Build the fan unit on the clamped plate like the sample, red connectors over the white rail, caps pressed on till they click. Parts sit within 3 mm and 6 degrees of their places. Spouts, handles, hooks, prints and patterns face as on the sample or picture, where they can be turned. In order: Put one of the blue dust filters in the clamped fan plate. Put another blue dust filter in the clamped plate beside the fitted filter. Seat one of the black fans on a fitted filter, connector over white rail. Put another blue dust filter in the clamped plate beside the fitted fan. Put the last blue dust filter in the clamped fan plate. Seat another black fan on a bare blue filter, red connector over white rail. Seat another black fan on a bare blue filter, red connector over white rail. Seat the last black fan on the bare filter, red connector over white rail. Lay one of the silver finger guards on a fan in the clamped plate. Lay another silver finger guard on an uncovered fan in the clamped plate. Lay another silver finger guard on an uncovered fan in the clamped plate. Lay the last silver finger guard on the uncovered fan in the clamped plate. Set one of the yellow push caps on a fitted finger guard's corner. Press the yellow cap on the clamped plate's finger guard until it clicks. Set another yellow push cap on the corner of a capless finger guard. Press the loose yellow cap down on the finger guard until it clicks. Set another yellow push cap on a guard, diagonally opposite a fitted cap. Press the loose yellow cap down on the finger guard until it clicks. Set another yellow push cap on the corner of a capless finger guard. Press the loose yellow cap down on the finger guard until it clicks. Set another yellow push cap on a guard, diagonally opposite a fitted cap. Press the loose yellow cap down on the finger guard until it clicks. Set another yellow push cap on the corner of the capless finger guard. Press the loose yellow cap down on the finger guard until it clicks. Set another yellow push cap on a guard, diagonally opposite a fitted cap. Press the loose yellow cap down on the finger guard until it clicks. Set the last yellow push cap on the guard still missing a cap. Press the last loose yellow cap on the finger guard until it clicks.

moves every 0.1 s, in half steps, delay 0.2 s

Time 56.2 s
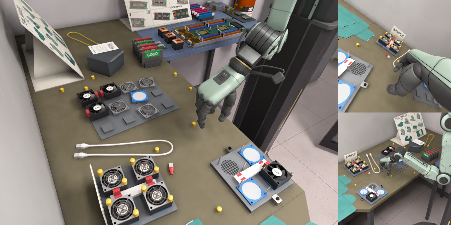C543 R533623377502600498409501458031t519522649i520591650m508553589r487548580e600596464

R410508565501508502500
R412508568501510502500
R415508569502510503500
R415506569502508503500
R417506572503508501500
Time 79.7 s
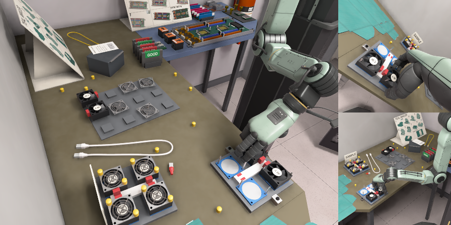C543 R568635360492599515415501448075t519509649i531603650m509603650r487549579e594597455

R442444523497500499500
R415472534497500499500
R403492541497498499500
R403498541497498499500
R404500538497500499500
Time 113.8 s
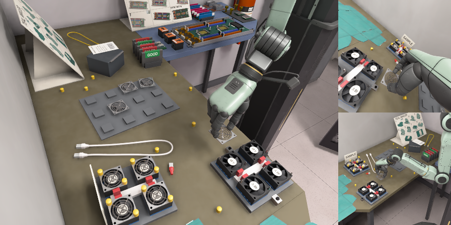C543 R543623366500600499417499444023t520527648i520584650m508554576r487551567e598597461

R587498439498504497500
R588500441499504498500
R581506445499504498500
R573512450
R552520462501502497500
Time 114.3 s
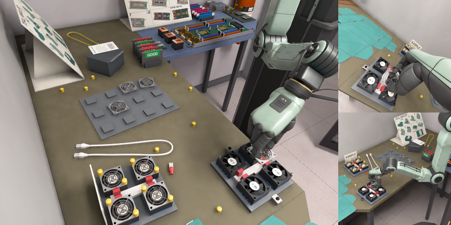C543 R569622348500600497415499447023t520527648i520584650m508554576r487551567e594597451

R528526481
R510522494
hold
hold
hold
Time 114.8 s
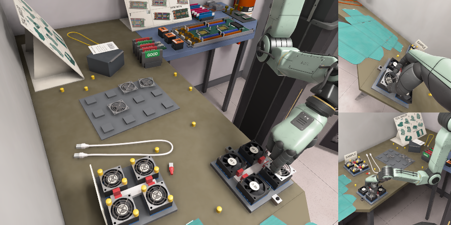C543 R579627341501600498414500449023t520527648i520584650m508554576r487551567e595596444

R499504498497500499500
R497508499
R498512501
R498514501
R500514500
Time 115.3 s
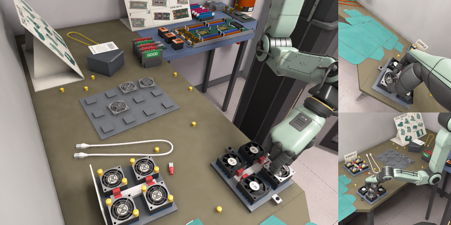C543 R579629341502600496414500448023t520527648i520584650m508554576r487551567e595596445

R500512500
hold
hold
R500500500
hold
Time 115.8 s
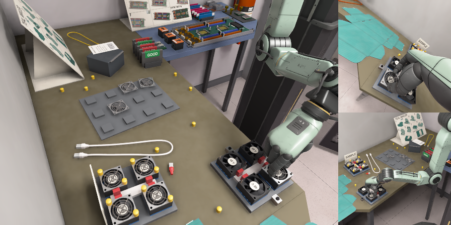C543 R579631341502600496414500448023t520527648i520584650m508554576r487551567e595597445

hold
Rt500506499i500494499m500499503r500499503
Rt500499500i500501500m500499507r500498506
Rt500495500i499506500m500499512r500499509
Ri500507500m500500511r500500508
Rm500500506r500499506
Rm500500503r500499504
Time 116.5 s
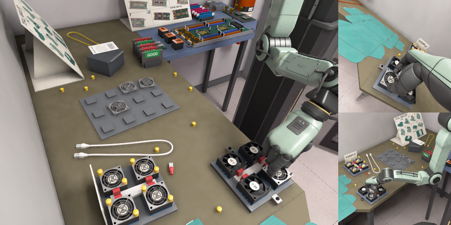C543 R579632341502600496414500448024t520526648i520585650m508552583r487550573e595597446

Rr500499502
Ri499499500
hold
R500496500
R498480501
R493464504500498500500
R466460520
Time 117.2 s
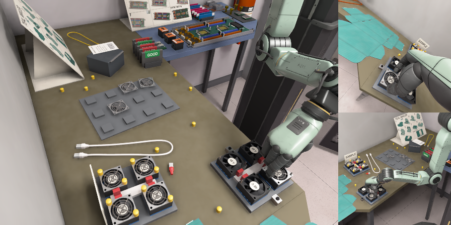C543 R579631341502600496414500448030t519522648i519590650m508552590r487549580e595597445

R434464537501498502500
R415480548
R409494551
R409500551501498502500
R409502551
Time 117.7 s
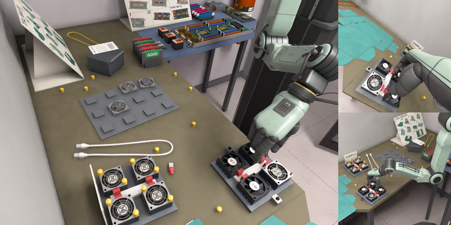C543 R566622348502600497415500447030t520522648i519590650m508552590r487549580e594597450

R408502549501498502500
R408502549
R408504549501498502500
R409506551
R409506551
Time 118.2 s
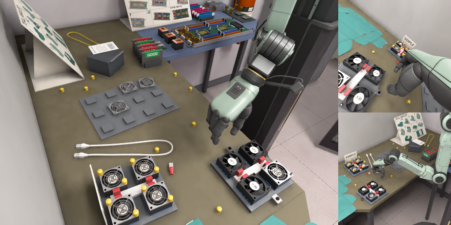C543 R543623361502600497416500445030t520522648i519590650m508552590r487549580e596597457

R408504549501500502500
R407504550502498503500
R407504550
R408506549
R408506549501498502500
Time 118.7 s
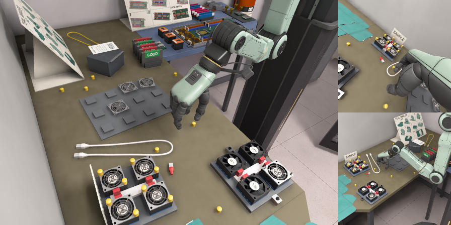C543 R518624375502600498417500444030t520522648i519590650m508552590r487549580e595597454

R408506549
R408506549
R408506549501500502500
R409504551502498503500
R409504551
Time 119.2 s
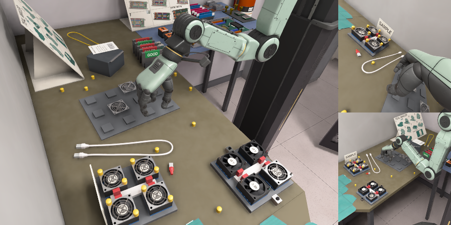C543 R489626391501600498418500442030t520522648i519590650m508552590r487549580e584596449

R410508548503498501500
R415516545
R428522540
R455530526
R481532511
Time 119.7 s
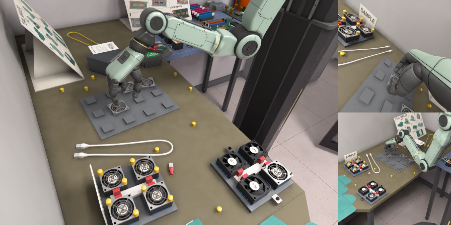C543 R464628405501600500420501441030t520522648i519590650m508552590r487549580e566593447

R495522503
hold
hold
hold
R499510498
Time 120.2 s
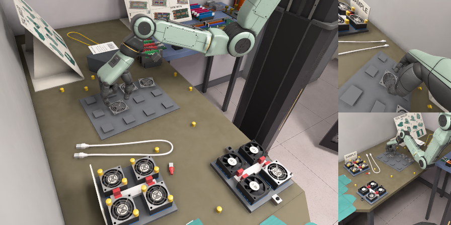C543 R458635409501600500419501441030t520522648i519590650m508552590r487549580e562591448

R499520498
R499522498
R500518500
R500510500
hold
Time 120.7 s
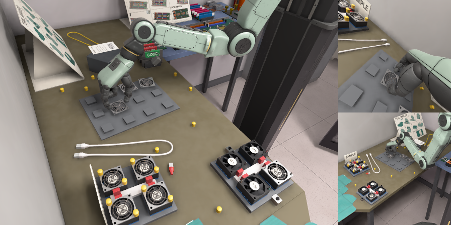C543 R458638408501600500419500441030t520522648i519590650m508552590r487549580e562591448

R500500500
hold
Rt500501500i500498500
Rt500505500i500495500
Rt500508500
Rt500504500i501495500
Rt500503500i501495500
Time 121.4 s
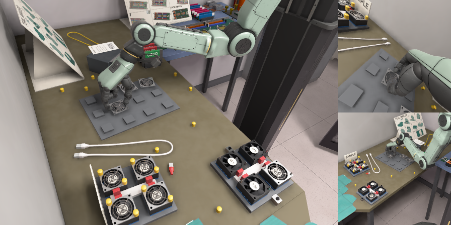C543 R457639408500600500419500441026t520525648i519588650m508552590r487549580e562592448

Rt500498500i501495500
Rt500499500i500499500
Rt500504499i500496499m500500499r500500499
Rt501509498i501493498m500500496r500500496
Rt501511498i501490498
Rm500500496r500500496
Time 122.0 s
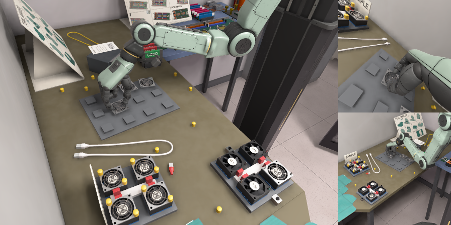C543 R457639408500600500419500441022t519527648i520584650m508552589r487549579e562592448

Rm500500496r500500497
Rm500500496r500500497
Rm500500496r500500497
Rm500500496r500501497
hold
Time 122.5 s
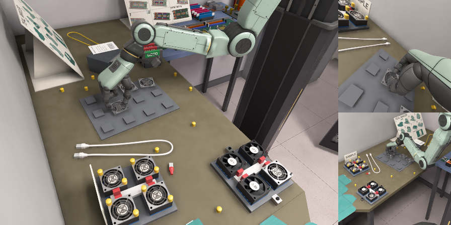C543 R458639408500600500419500441022t520527648i520584650m508552583r487549573e562592448

Rm500500496r500501497
hold
R500498500
R500482500m500502499r500501498
R503462498
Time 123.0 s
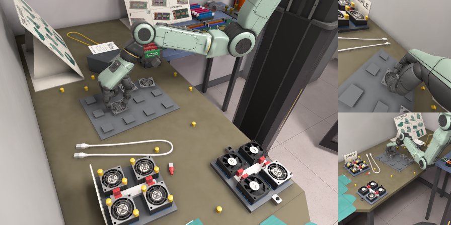C543 R458639408500600500419500441022t520527648i520584650m508552577r487550569e562592448

R524448490
R551444479500502500500
R574460468
R588480460
R596492457499502498500
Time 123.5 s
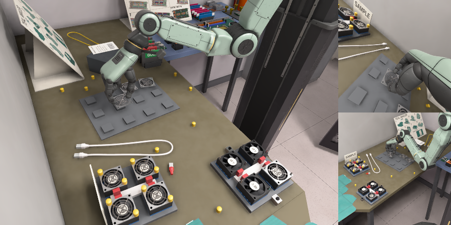C543 R463629406500600500419500441023t520527648i520584650m508554576r487551567e566593447

R596496457
R594496458499502498500
R595496460
R597496459499502498500
R594496458
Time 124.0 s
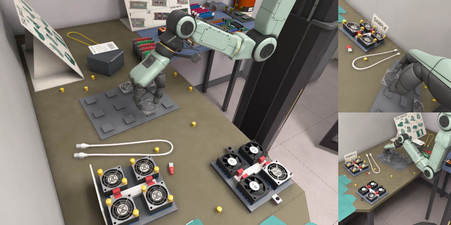C543 R488625395500600499418499443023t520527648i520584650m508554576r487551567e585596450

R594494458498502497500
R592494459
R592496459
R594496458499502498500
R592496459
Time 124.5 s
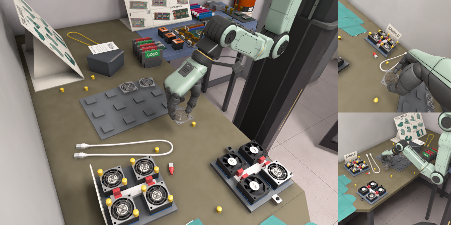C543 R515624383500600499416500445023t520527648i520584650m508554576r487551567e598597458

R590496460
R589496462498502497500
R588496460
R588498460
R589498459499502498500
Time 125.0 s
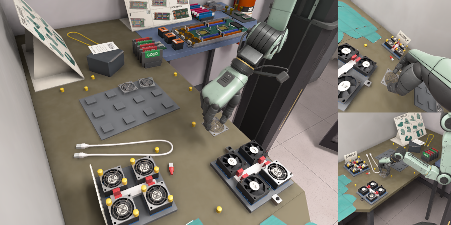C543 R541622372500600498415499447023t520527648i520584650m508554576r487551567e600596465

R584504462
R574512468
R551522477
R527528486
R510522494
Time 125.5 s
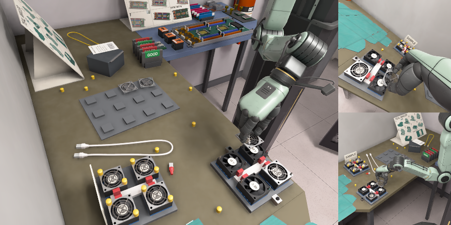C543 R564623362500600497415499448023t520527648i520584650m508554576r487551567e595597463

hold
R500500500499500498500
hold
hold
R500504500
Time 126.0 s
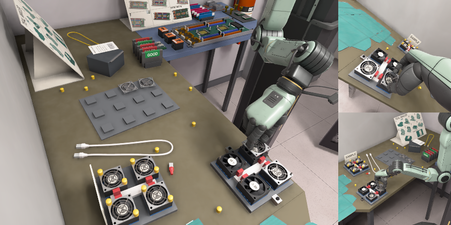C543 R568627360501600497415500448023t520527648i520584650m508554576r487551567e595597463

R500508500
R500510500497502499500
R500512500
R500514500500500500500
R500514500
